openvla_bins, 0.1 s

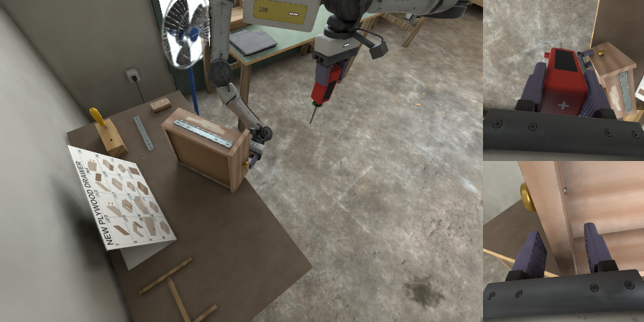R 15 3 966, -48 73 -48, -88 -40 26, 50. L 232 -224 586, 8 65 75, -89 39 -24, 42. Base. Camera 1700, 5 -53 -85

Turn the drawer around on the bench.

125 133 124 128 128 128 134 128 128 128 128 128 128 87 128 128 128
